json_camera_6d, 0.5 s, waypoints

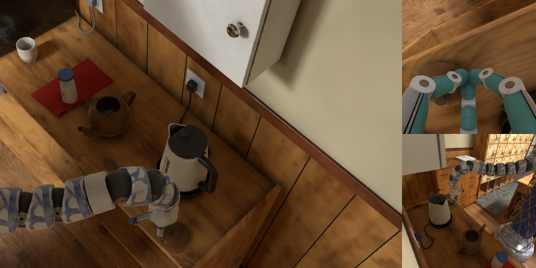R -118 274 1501, -9 50 86, 12 -85 51, 1, tips 0 -9 146, 7 4 147, -8 4 147. Camera 1459, 10 -53 -84
{"arm": {"position": [-0.118, 0.274, 1.501], "rotation": [-0.988, -0.151, -0.016, 0.122, -0.852, 0.508], "gripper": 0.001, "thumb": [0.000, -0.009, 0.146], "index": [0.007, 0.004, 0.147], "middle": [-0.008, 0.004, 0.147]}}

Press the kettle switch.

{"arm": {"position": [-0.109, 0.248, 1.502], "rotation": [-0.979, -0.201, 0.029, 0.202, -0.943, 0.264], "gripper": 0.042, "thumb": [0.000, -0.029, 0.146], "index": [0.025, 0.015, 0.147], "middle": [-0.026, 0.014, 0.147]}}
